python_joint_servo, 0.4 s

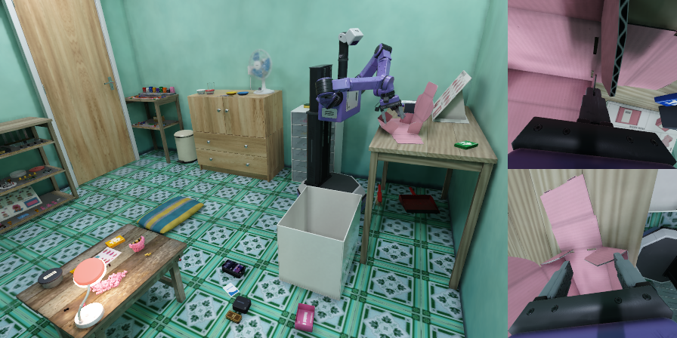R joints 144 64 51 124 -51 -86 -31, 456 -227 513, 29 10 -95, -89 -33 -31, 76. L joints 149 -3 54 115 -60 -72 144, 449 3 477, 62 22 -75, -35 94 -1, 2. Torso joints 547. Base. Camera 871 -1907 950, -60 69 -40, 77 64 -7
right.servo_j([2.520, 1.112, 0.883, 2.168, -0.882, -1.508, -0.544])
right.gripper.move(0.076)
left.servo_j([2.597, -0.056, 0.950, 2.010, -1.050, -1.263, 2.505])
left.gripper.move(0.002)
torso.move(0.547)
base.move(0.000, 0.000, 0.000)

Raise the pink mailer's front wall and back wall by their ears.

right.servo_j([2.386, 0.854, 0.910, 1.882, -0.677, -1.578, -0.622])
right.gripper.move(0.067)
left.servo_j([2.560, -0.050, 0.939, 1.989, -1.050, -1.250, 2.469])
left.gripper.move(0.001)
